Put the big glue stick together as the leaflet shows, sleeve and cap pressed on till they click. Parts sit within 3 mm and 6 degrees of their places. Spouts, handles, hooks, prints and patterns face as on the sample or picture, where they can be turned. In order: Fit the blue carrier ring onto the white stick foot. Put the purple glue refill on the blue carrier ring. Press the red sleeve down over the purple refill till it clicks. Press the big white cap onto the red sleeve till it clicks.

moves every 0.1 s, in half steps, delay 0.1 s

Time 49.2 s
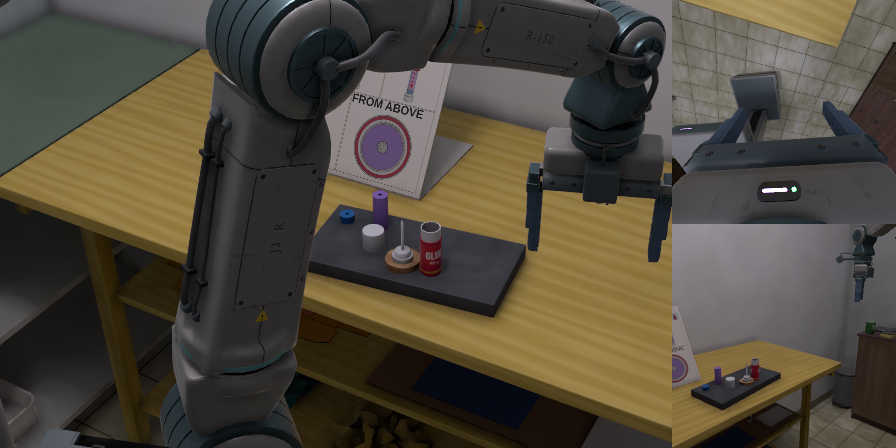C535 R558667472501600500598500478110e487584426

hold
B505500506
B517500521
R499500504 B532501541
B544502557
B549503562
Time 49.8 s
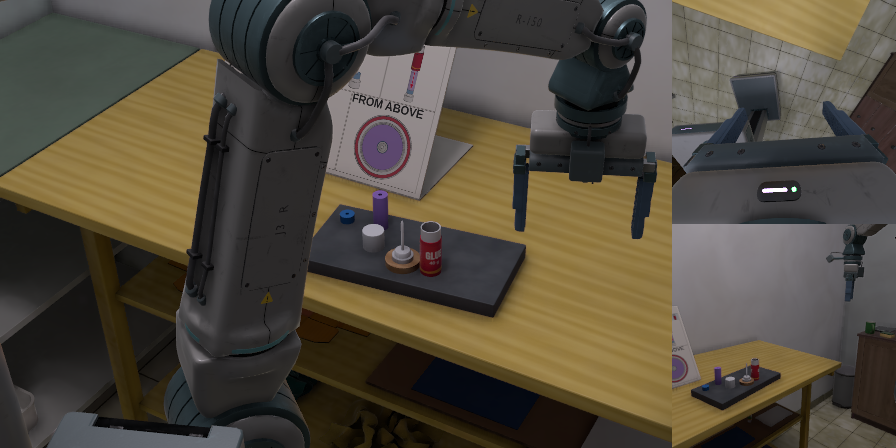C535 R553667490500600500599500487110e487584438

R498500502 B546502556
B534501542
R501500496 B517501521
hold
hold
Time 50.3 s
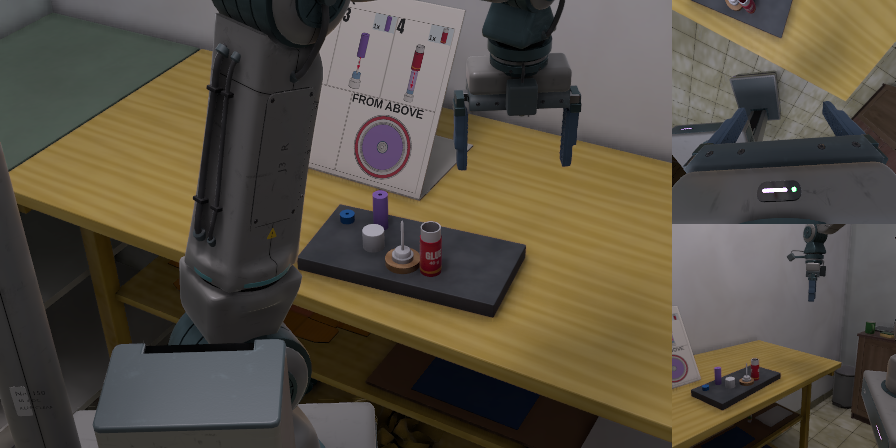C535 R544668515501600500600499500110e485584455

hold
R500500502
hold
hold
hold
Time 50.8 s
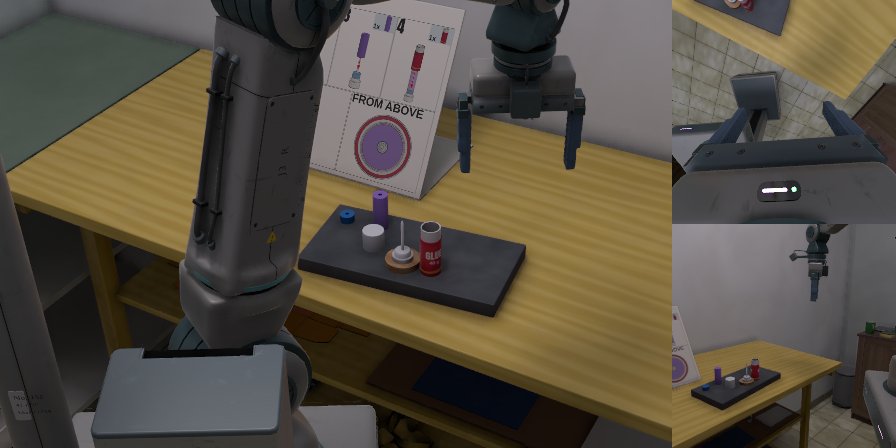C535 R544667514500600500600500499110e485584455

hold
R492506513500498500500 B500500500
R482514528
R467528554500494500500
R456538575500492500460
R448544588500488500460
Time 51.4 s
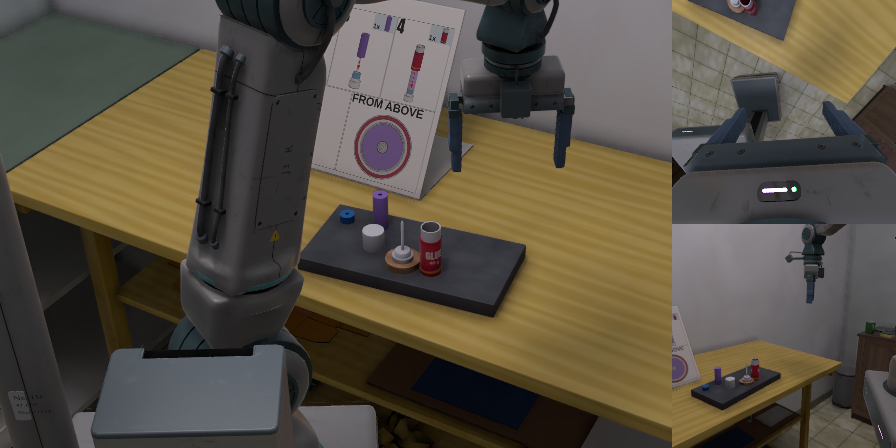C535 R540671521500600500600500502105e487585458

R445544592500486500460
R445546594500484500470
R445546594500484500500
R445548594500482500500
R445548592502480500500
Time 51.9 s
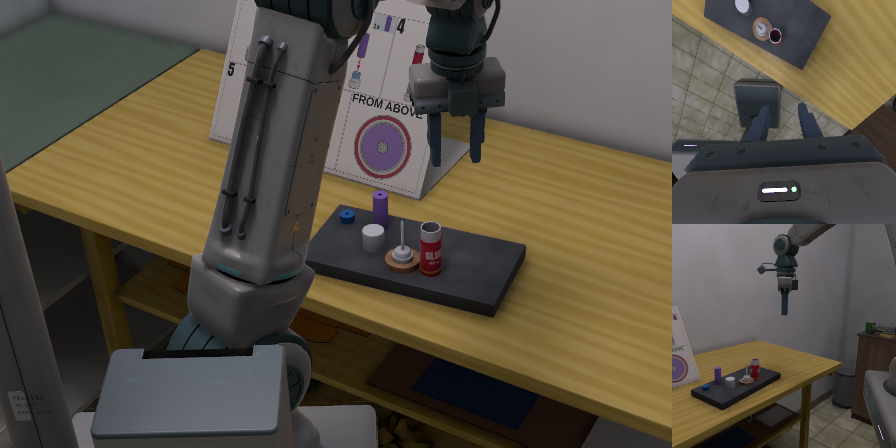C535 R526683545500600500599500514040e494590473

R445550592502480500500
R446550590500480500500
R446550590500480500500
R446552590500480500500
R448552590502482500500
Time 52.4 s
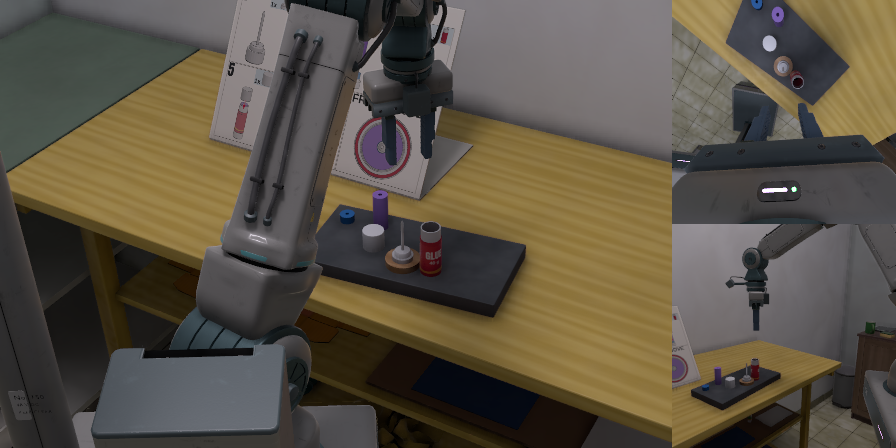C535 R512695567500600500595500532040e497600491

R448554590502482500500e506560575
R448556588502484500500
R448560586500484500500
R450562584500488500500
R453566577502490500500
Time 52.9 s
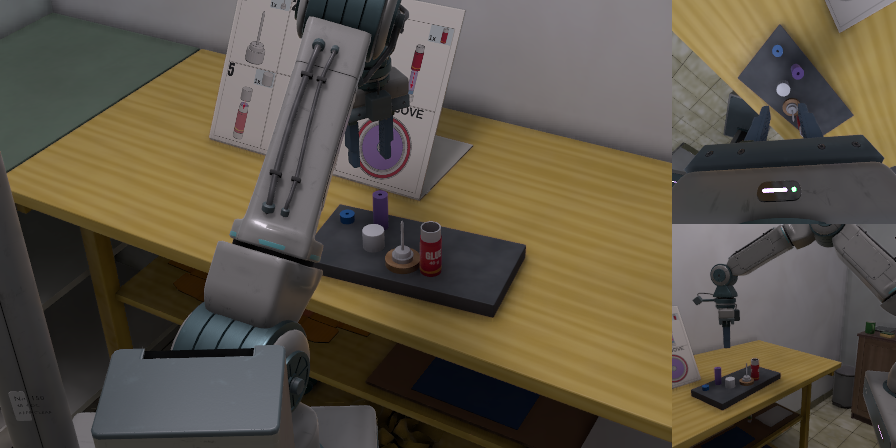C535 R499709589500600500589500545040e496617511

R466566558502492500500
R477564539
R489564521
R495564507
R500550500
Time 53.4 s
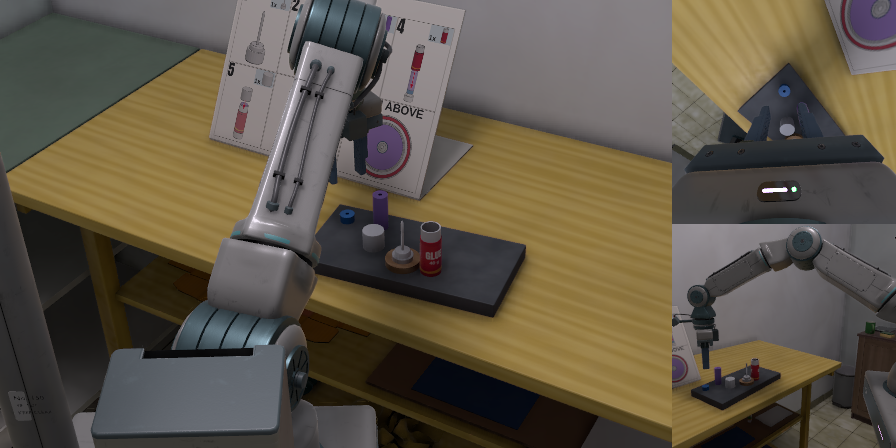C535 R492726601500600500587500549040e494631522

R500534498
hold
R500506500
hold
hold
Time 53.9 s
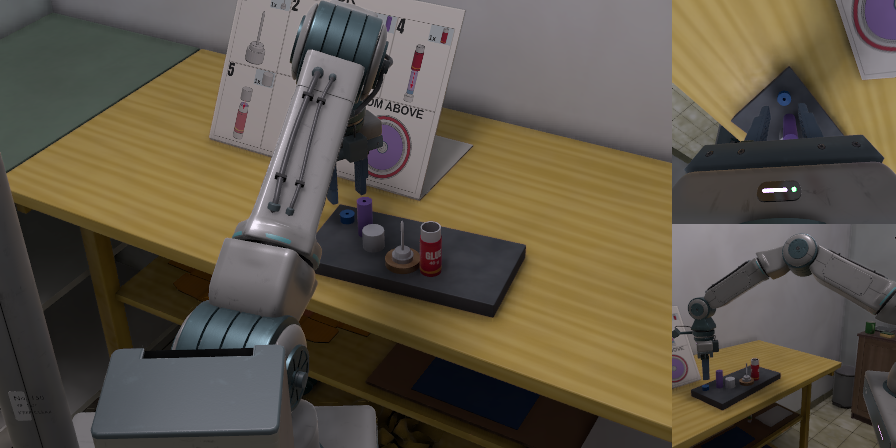C535 R492732601500600500587500549040e494633523

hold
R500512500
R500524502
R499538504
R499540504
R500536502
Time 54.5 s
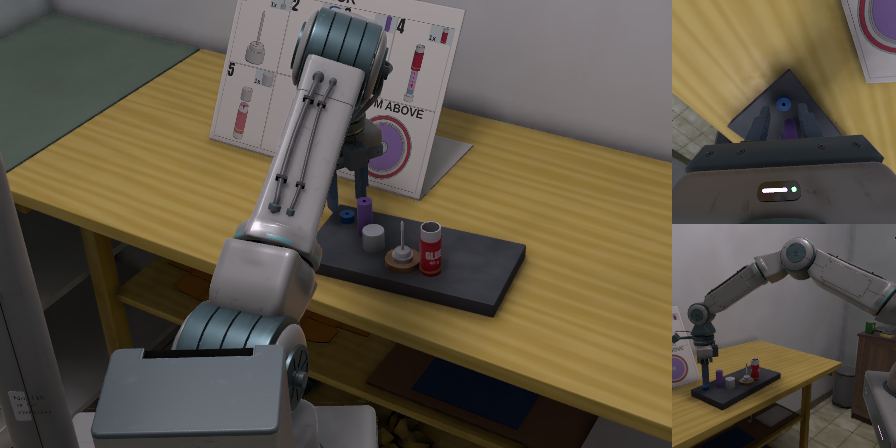C535 R492738601500600500587500549040e494637525

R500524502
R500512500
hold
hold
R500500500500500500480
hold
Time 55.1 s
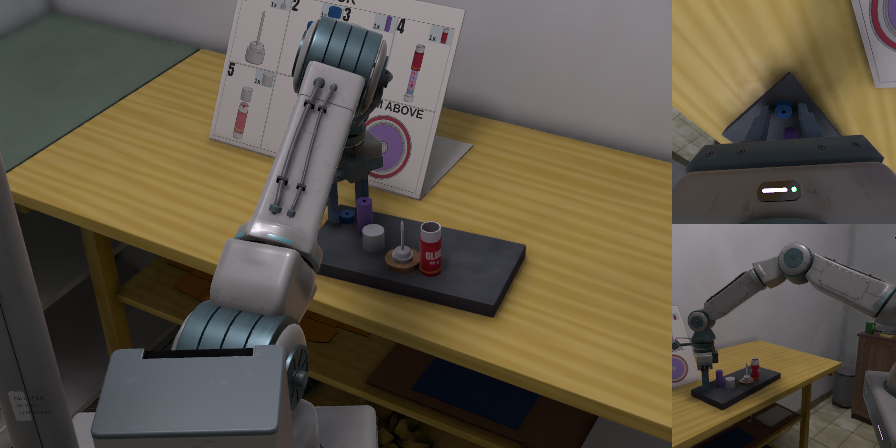C535 R492742601500600500587500549040e494639525

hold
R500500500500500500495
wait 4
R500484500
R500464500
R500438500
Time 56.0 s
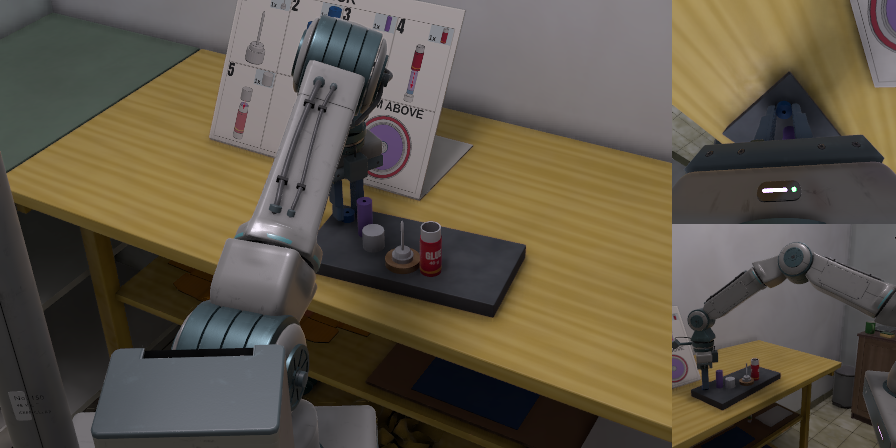C535 R492739602500600500587500549023e494637525

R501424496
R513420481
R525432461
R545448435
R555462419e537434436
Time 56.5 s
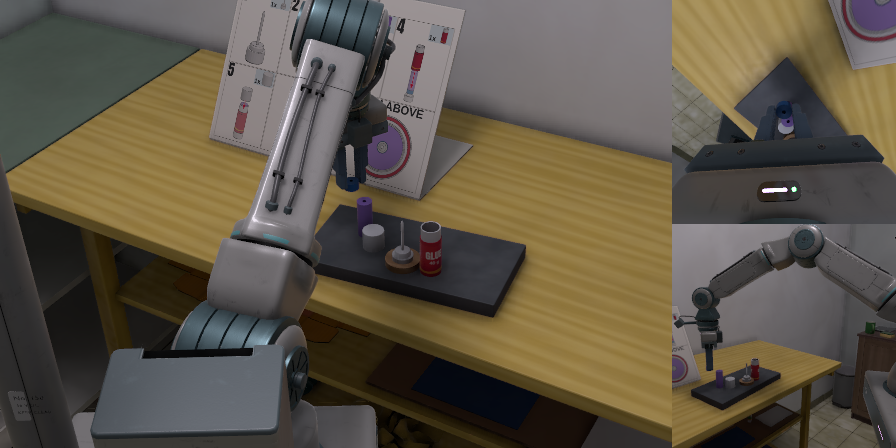C535 R496722595500600501587500549023e496623516

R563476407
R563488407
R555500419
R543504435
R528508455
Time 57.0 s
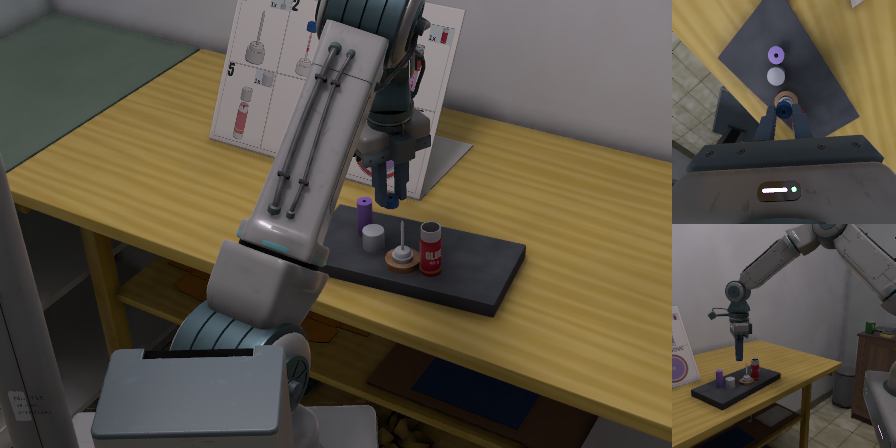C535 R511719574500600501587500549023e504611501

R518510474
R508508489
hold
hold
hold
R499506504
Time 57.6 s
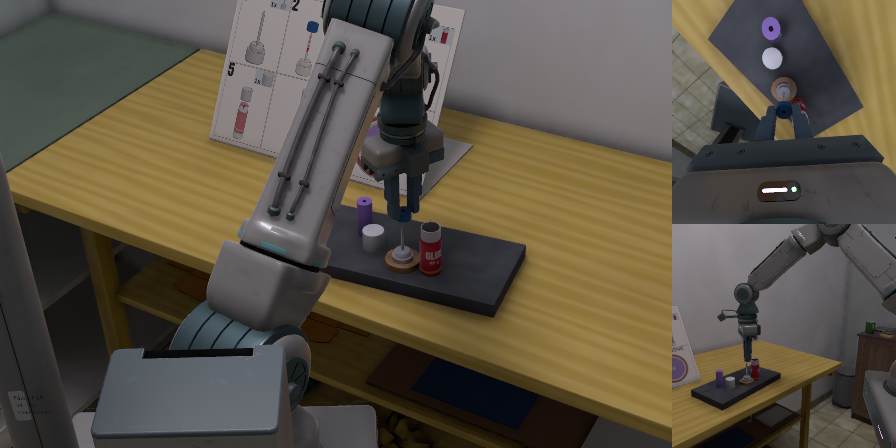C535 R513720570500600500587500549023e505610500

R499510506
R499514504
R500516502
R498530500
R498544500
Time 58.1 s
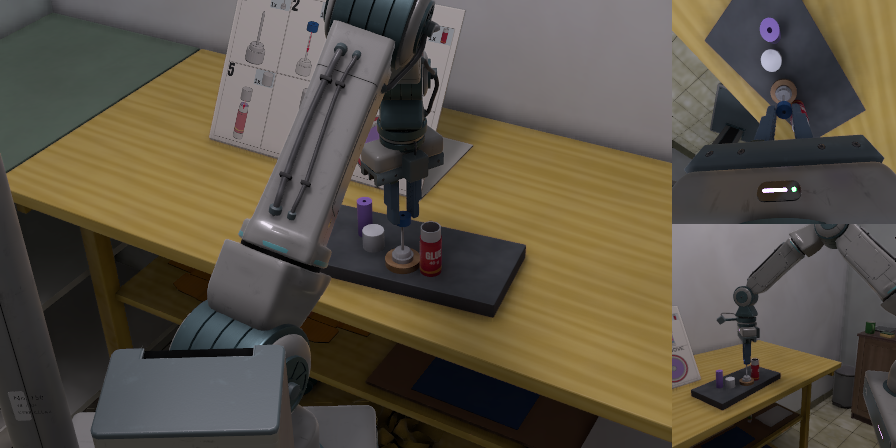C535 R513724571500600500587500549023e505612502

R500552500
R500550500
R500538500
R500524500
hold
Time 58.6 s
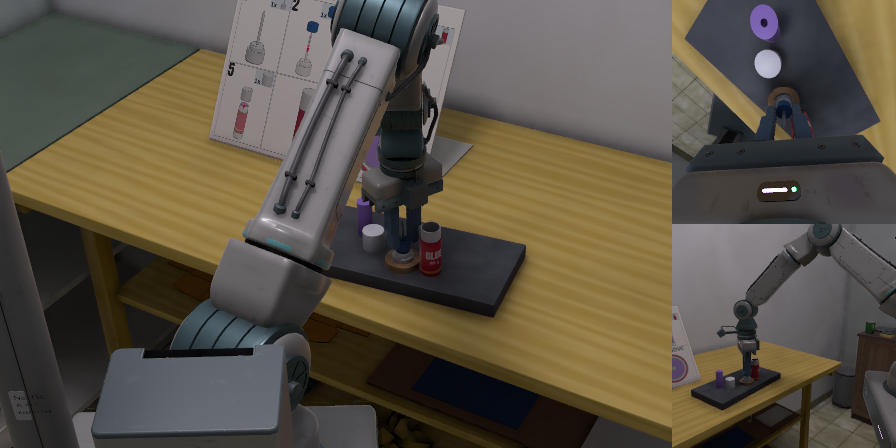C535 R513735571500600500587500549023e507618506

hold
hold
R500500500500500500517
hold
hold
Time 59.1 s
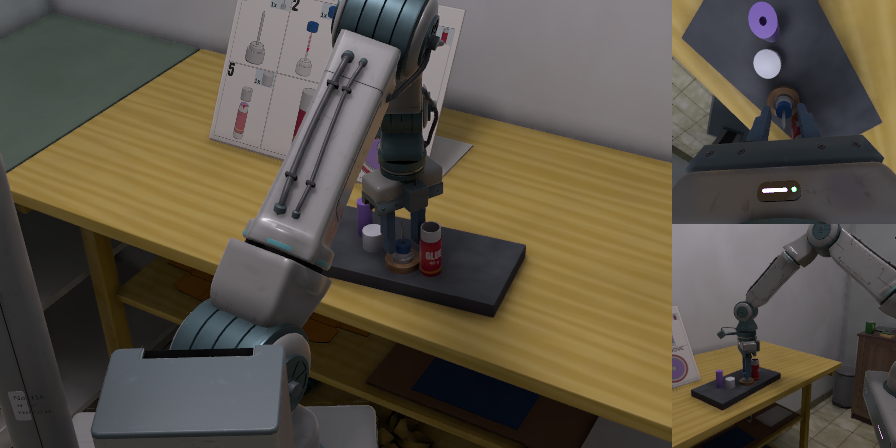C535 R513735571500600500587500549040e507618506

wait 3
R500486500
R497472504
R485458520
R473454539
R457460563
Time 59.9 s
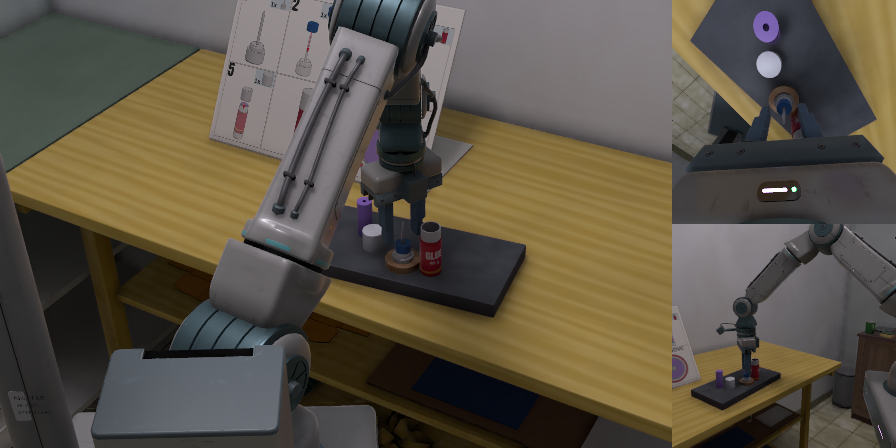C535 R511730573500600500587500549040e505616506

R449474576
R452490572
R460498559
R475502539
R484504526
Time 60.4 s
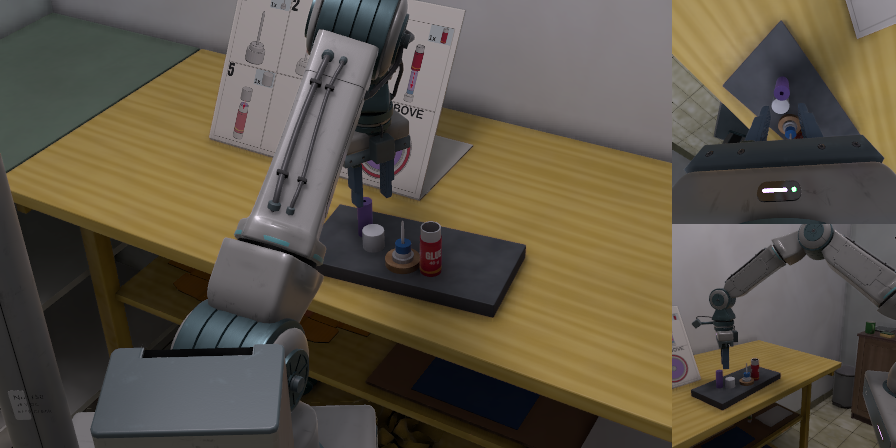C535 R500725590500600500587500549040e498622514

R492504511
hold
hold
hold
hold
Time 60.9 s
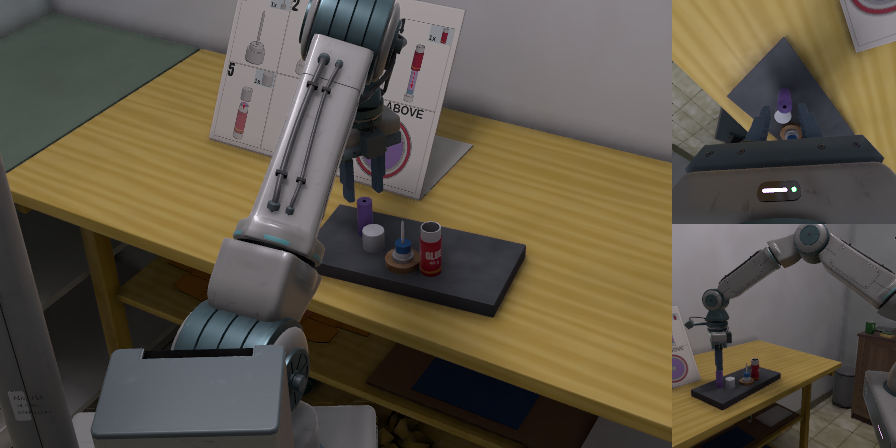C535 R499725592500600500587500549040e498623515

R500510500
R500520500
R500532500
R502534500
R500530500
R500520500
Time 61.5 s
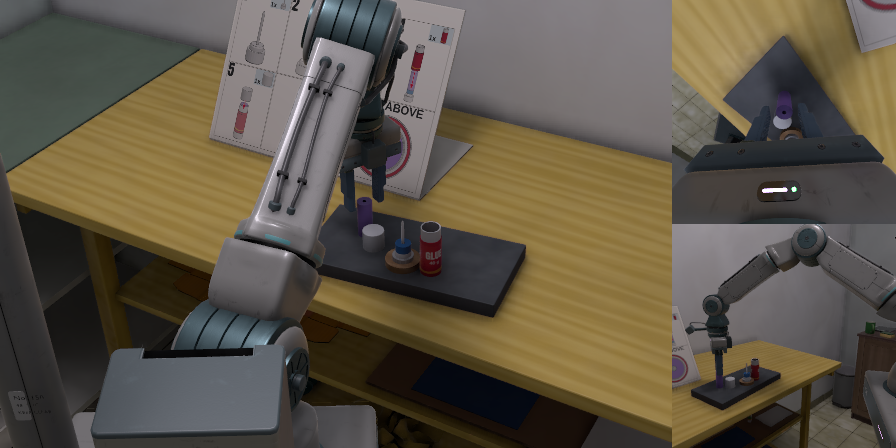C535 R499732592500600500587500549040e498627517

hold
R500504500
R500500500
R500500500500498500481
hold
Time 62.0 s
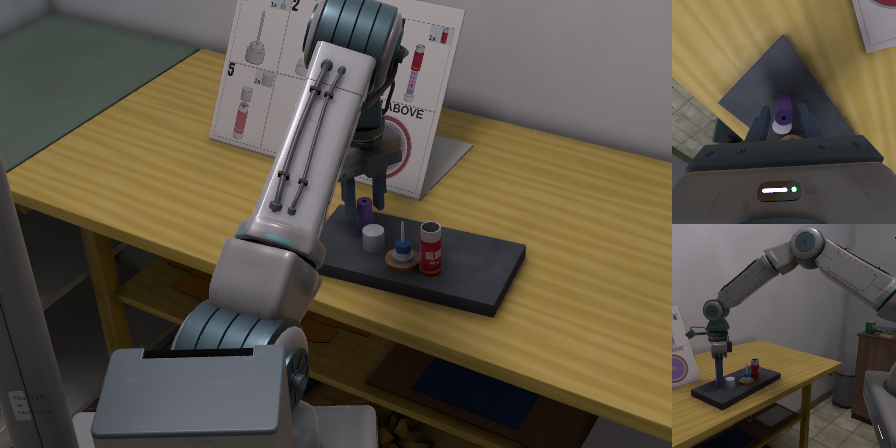C535 R499733592500600500587500549035e498627518

hold
R500500500500500500496
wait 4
R500484500
R500466500e504484488
R500440500e501472480
R503424496e499464476
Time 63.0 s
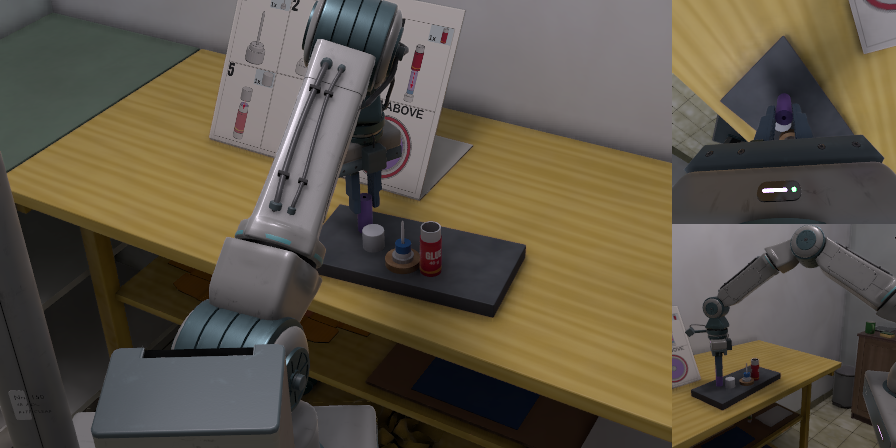C535 R499729592500600500587500550023e499624516

R510422485e501456466
R523434467e508454459
R540452441e515448446
R551466424e520446438
R551480424e520456442
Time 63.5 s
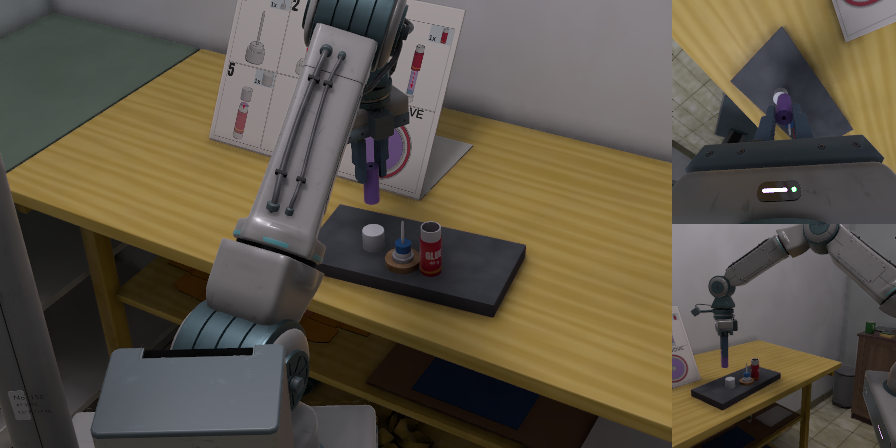C535 R505713584500600500587500550023e501612504

R541492437e516468454
R528502457
R518504472
hold
R504502497
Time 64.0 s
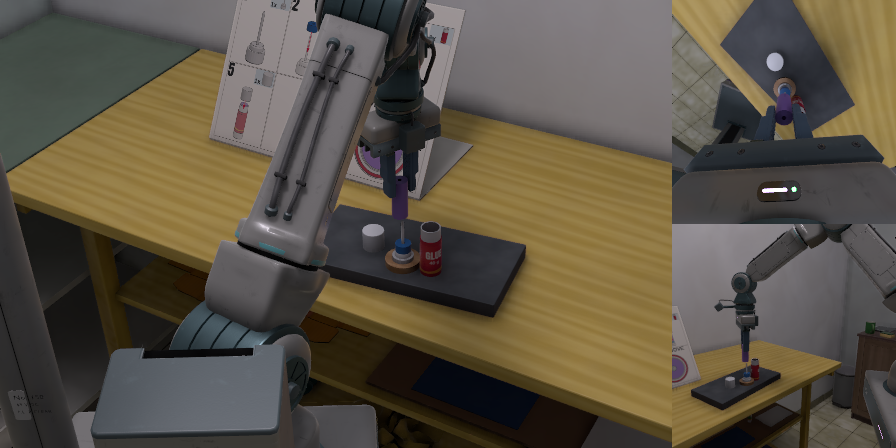C535 R513712571500600500587500550023e504607497

hold
hold
hold
R498506500
R498512500
R500520500
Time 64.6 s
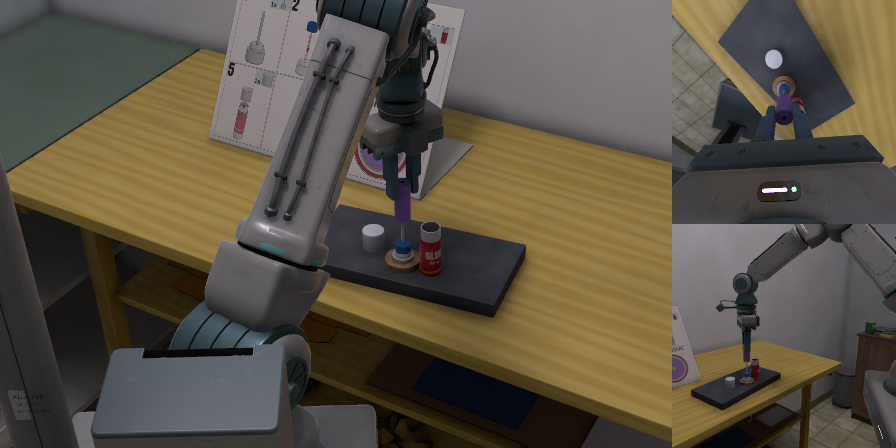C535 R513713571500600500587500550023e504608498

R500524500
R500536500
R500546500
R500540500
R500526500
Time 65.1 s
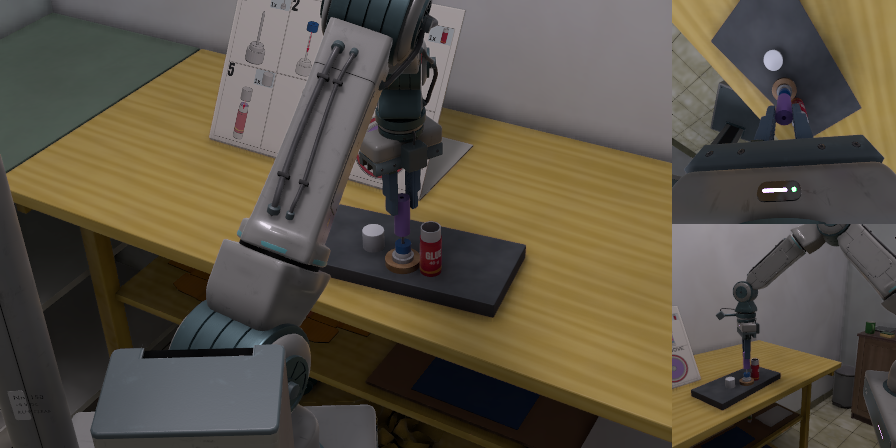C535 R513722571500600500587500550023e505612501

R500510500
hold
hold
hold
R500500500500500500526
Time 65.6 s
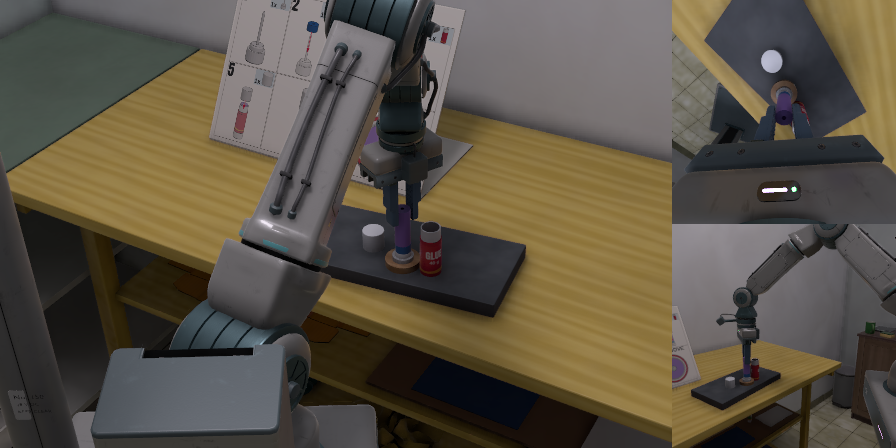C535 R513724571500600500587500550023e505612502

hold
hold
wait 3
R500488500
R500474500
R504460497
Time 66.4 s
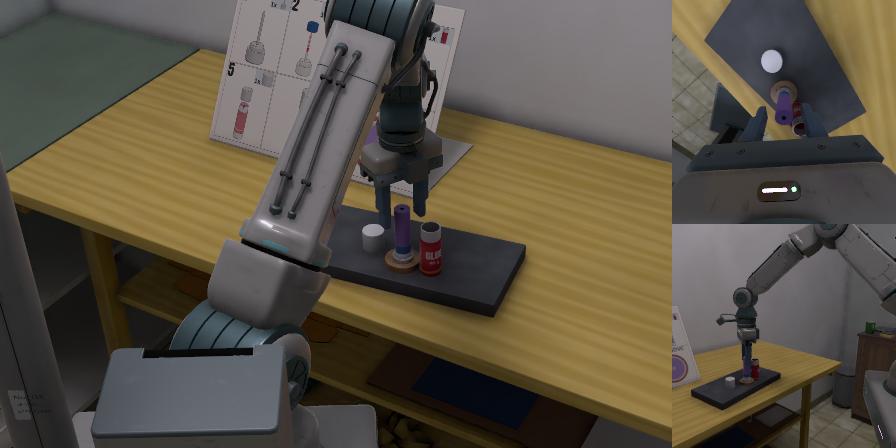C535 R513723571500600500587500550049e505611501

R513456494
R530468486
R543486478
R543510478
R535526482
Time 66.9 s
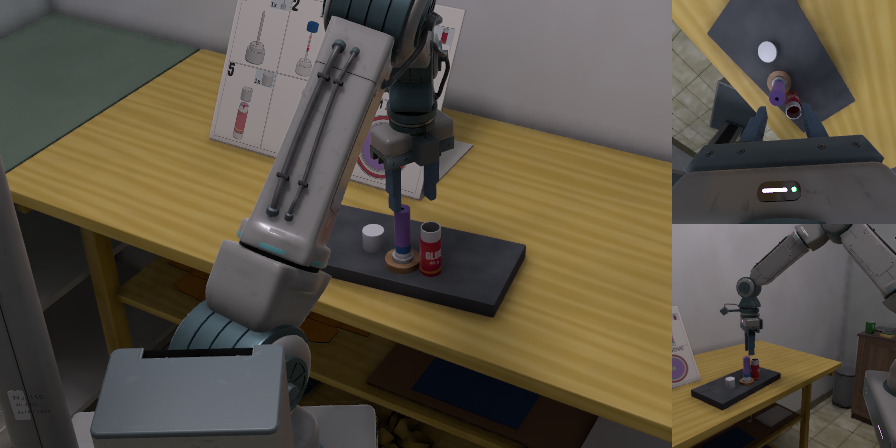C535 R519716568500600500587500549049e507608496

R519532490
R511524495
R502512498
hold
hold
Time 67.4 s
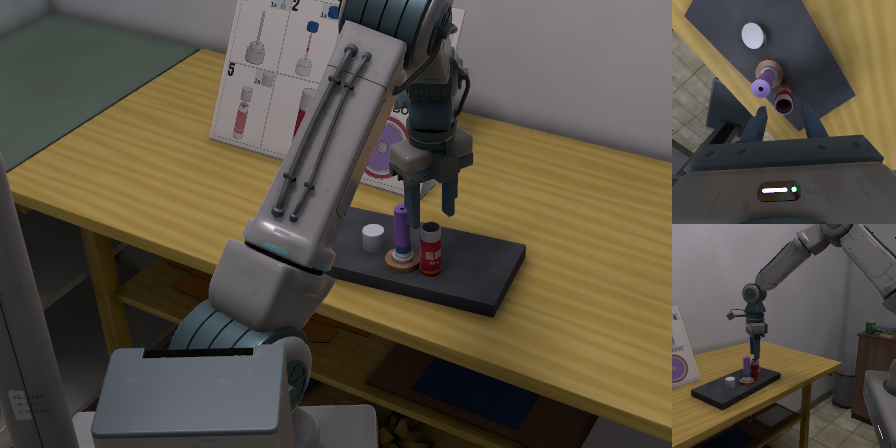C535 R523721566500600500587500550049e509610497

hold
R500508500
R500518500
R500528500
R500530500
